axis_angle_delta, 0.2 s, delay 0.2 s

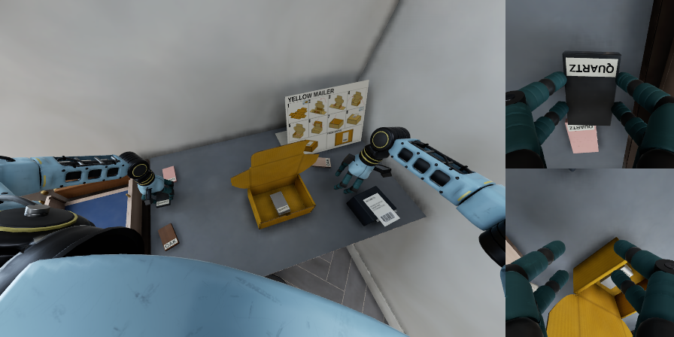R 525 -203 959, -11 17 -98, -99 8 13, 48, tips 19 -32 131, 19 32 131, -19 32 131, -19 -32 131. L 319 466 860, 0 0 -100, -53 85 0, 48, tips 19 33 131, 19 -31 131, -19 -32 131, -19 33 131. Base. Camera 122 22 1549, 52 15 -84, 28 -96 0

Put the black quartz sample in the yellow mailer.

right position: 0.0 0.0 0.0; rotation: 0.97 -0.23 -0.08 0.1; gripper: 4.8; index: 0.0 0.0 0.0; middle: 0.0 0.0 0.0; ring: 0.0 0.0 0.0
left position: -0.5 -5.6 6.7; rotation: -0.32 0.67 0.67 0.4; gripper: 3.3; thumb: 0.0 -1.4 -0.3; index: 0.0 2.3 -0.6; middle: 0.0 2.4 -0.7; ring: 0.0 -2.5 -0.6
base: 0.0 0.0 0.0
